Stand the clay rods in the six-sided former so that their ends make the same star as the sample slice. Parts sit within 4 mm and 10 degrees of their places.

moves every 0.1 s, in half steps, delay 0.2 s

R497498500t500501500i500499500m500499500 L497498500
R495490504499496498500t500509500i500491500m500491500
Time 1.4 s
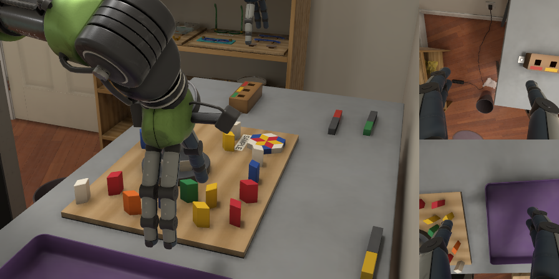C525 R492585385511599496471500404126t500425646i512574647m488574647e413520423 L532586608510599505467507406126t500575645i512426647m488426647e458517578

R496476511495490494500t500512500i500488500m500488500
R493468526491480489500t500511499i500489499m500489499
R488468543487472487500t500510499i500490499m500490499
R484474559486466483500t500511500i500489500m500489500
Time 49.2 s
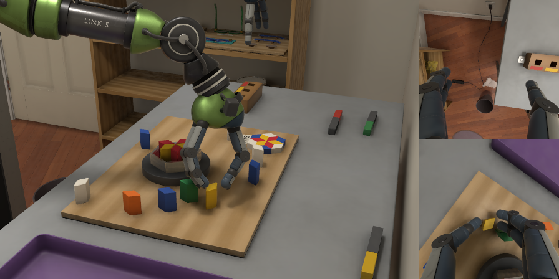C525 R502606434494588452407478471026t500478645i512521646m488521647e407526451 L532586608509599505467507406126t500575645i512426647m488426647e459517578

hold
Rt500504500i500496500m500495500
Rt500505500m500494500
Rt500505500i500495500m500494500
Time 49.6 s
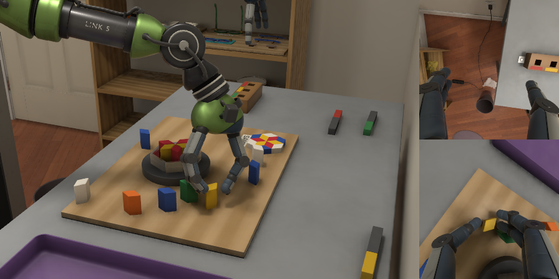C525 R502608434494588452407478471026t500478645i512521646m488521647e408526451 L532586608509599505467507406126t500575645i512426647m488426647e459517578

Rt500505500i500495500m500496500
R497498500500502500500t500501500i500499500m500498499
Rt500502499i500499500m500497499
R497494500t500503499i500499500m500496499
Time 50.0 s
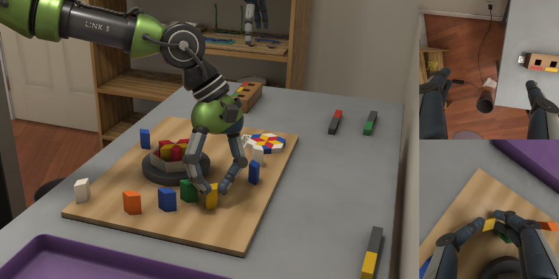C525 R502609434495588452407478471014t500484646i512515646m488515647e408526451 L532586608509599505467507406126t500575645i512426647m488426647e459517578

R497480500500498500500
R496458501500496500500
R488434514500486500500
R479418532500474500500
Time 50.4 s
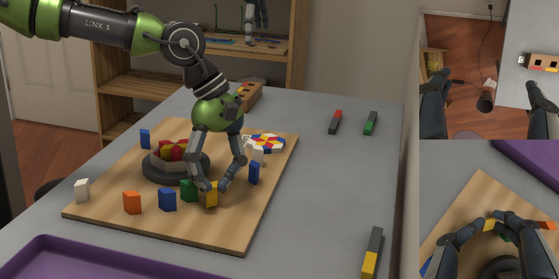C525 R502608434494588452407478472013t500484645i512514646m488514647e407526451 L532586608509599505467507406126t500575645i512426647m488426647e459517578

R467420555500464500500
R459430571500458500500
R452446584501456502500
R450458591500456503500
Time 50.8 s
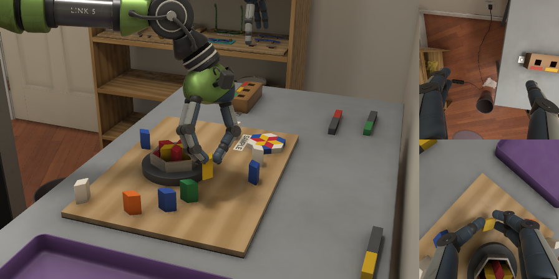C525 R500595440501588452412478459013t500485645i512514646m488514647e400528451 L532586608509599505467507406126t500575645i512426647m488426647e459517578

R450468594500456503500
R450476594500454503500
R450482591501454502500
R451488586501454502500
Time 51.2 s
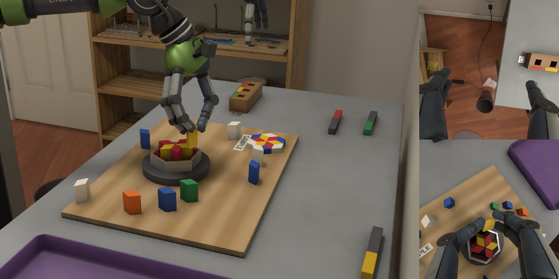C525 R493589453511587453423478441013t500485645i512514646m488514647e389530452 L532586608509599504467507406126t500575645i512426647m488426647e459517578

R456494573501456502500
R464504560501460502500
R476526540501472502500
R486544521
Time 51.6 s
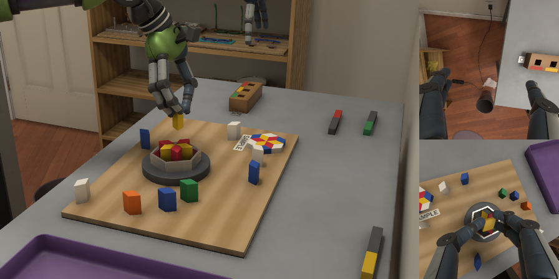C525 R486587469523588458443477421013t500485645i512514646m488514647e382530450 L532586608509599505467507406126t500575645i512426647m488426647e459517578

R495540507
R496524501
hold
hold
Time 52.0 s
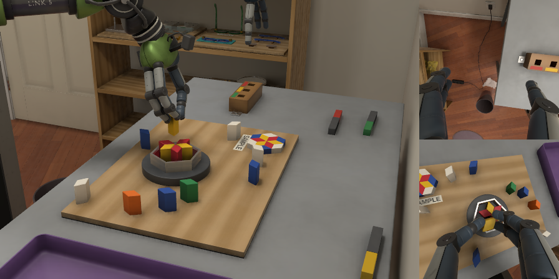C525 R484592472526588460450477416013t500485645i512514646m488514647e380530450 L532586608509599505467507406126t500575645i512426647m488426647e459517578

hold
hold
R499502498500498497500
R497506500
R497514497500496497500
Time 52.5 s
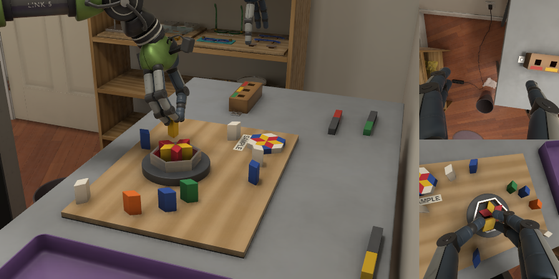C525 R484593473526588460450477416013t500485645i512514646m488514647e380530450 L532586608509599505467507406126t500575645i512426647m488426647e459517578

R497518497
R498522494
R498524491
R500528490
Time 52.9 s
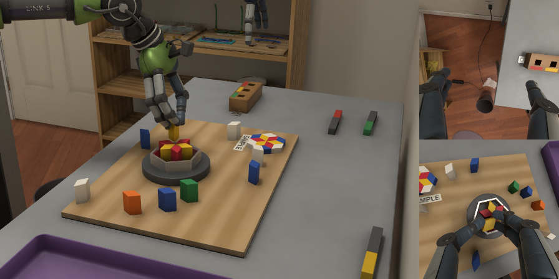C525 R484595472528588461452478415013t500485645i512514646m488514647e379530450 L532586608509599505467507406126t500575645i512426647m488426647e459517578

R499528493
R499520496
R497510497
hold
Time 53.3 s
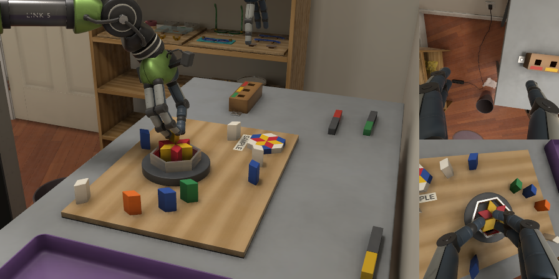C525 R484600471528588461452478415013t500485645i512514646m488514647e380530450 L532586608509599505467507406126t500575645i512426647m488426647e459517578

hold
Rt500501500m500497499
Rm500499500
Rt500499500i500501500m500501500
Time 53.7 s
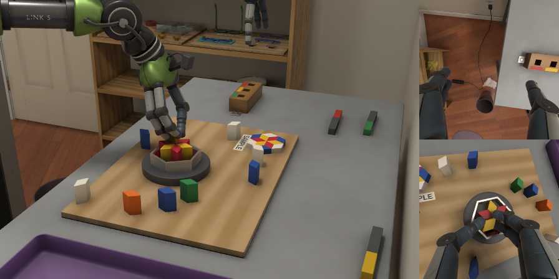C525 R484601471528588461452478415013t500485645i512514646m488514647e380530450 L532586608509599505467507406126t500575645i512426647m488426647e459517578

Rt500498500i500503500m500502500
Rt500497500m500503500
Ri500503500
Rm500502500
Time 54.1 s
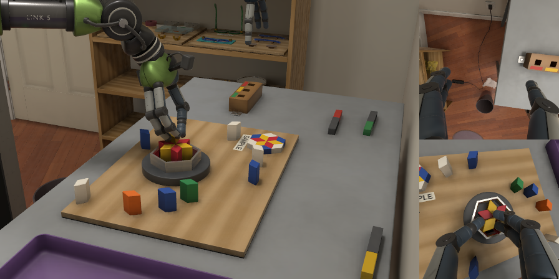C525 R484601471528588461452478415015t500483645i512515646m488516647e380530450 L532586608509599505467507406126t500575645i512426647m488426647e459517578

hold
R499498498
R503484497499500498500m500500499
R515470493497502497500t500497500i500503500m500503499
R548470480496502495500
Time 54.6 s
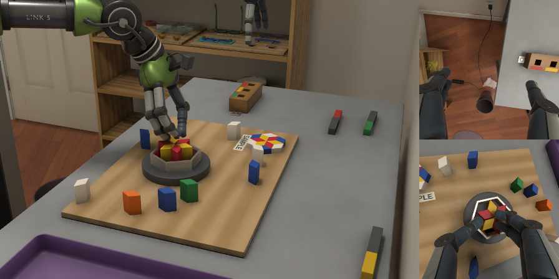C525 R484601471528588461452478415020t500481645i512518646m488518647e380530450 L532586608509599505467507406126t500575645i512426647m488426647e459517578

R581482466493502495500
R609496456492500493500
R622504451494500492500
R625512448494500492500
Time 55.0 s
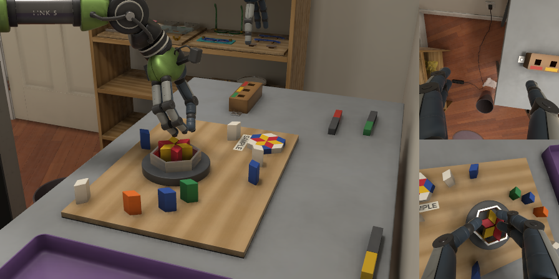C525 R490597468530586459451477416025t500479646i512520646m488521646e384530451 L532586608509599505467507406126t500575645i512426647m488426647e459517578

R622520448494500492500
R605526455495500494500
R582530465495500494500
R551522477
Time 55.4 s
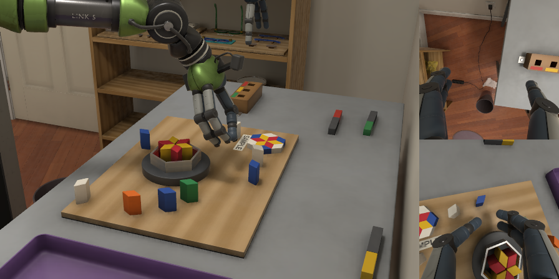C525 R510599460533583456450476417026t500478646i512521647m488521646e401528454 L532586608509599505467507406126t500575645i512426647m488426647e459517578

hold
hold
hold
hold
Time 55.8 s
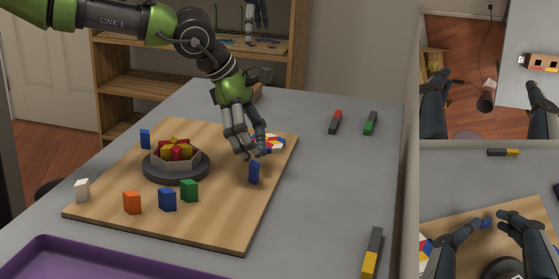C525 R521603456534582454449475418026t500478646i512521647m488521646e412524455 L532586608509599505467507406126t500575645i512426647m488426647e458517578

hold
R500512500
R500522500
R500530500
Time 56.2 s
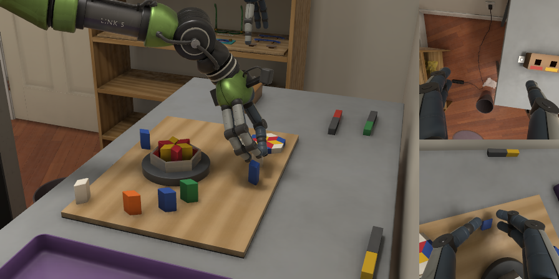C525 R522603456535582454449475418026t500478646i512521647m488521646e412524455 L532586608509599504467507406126t500575645i512426647m488426647e458517578

R497528500
hold
hold
R497502500
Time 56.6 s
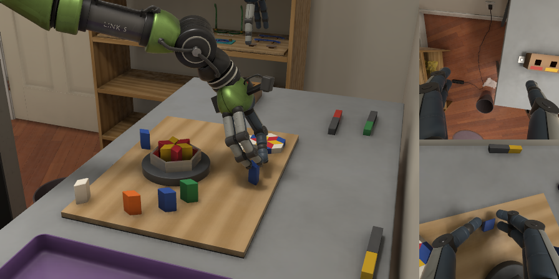C525 R522607456535582454449475418026t500478646i512521647m488521646e415523455 L532586608509599505467507406126t500575645i512426647m488426647e459517578

R497500500503500500500t500504500i500496500m500496500
Rt500505500i500495500
Rt500505500i500495500m500496500
R499498498500500500500t500505500i500495500m500496500
